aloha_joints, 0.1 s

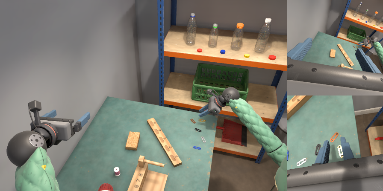R joints -17 3 51 128 -136 84 -35, 417 -611 73, 67 0 -74, -1 -100 -1, 28. L joints 79 30 -62 87 -59 58 -41, 867 -55 565, -2 -92 -38, -100 0 5, 110. Torso joints 800. Camera 495 424 1120, 18 -72 -66, -98 -20 -6
[1.378, 0.528, -1.082, 1.524, -1.025, 1.008, -0.707, 1.00, -0.304, 0.058, 0.889, 2.225, -2.372, 1.461, -0.612, 0.26, 0.800]

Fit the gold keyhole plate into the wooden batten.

[1.377, 0.527, -1.082, 1.520, -1.025, 1.010, -0.709, 1.00, -0.340, 0.047, 0.906, 2.189, -2.318, 1.423, -0.701, 0.26, 0.800]
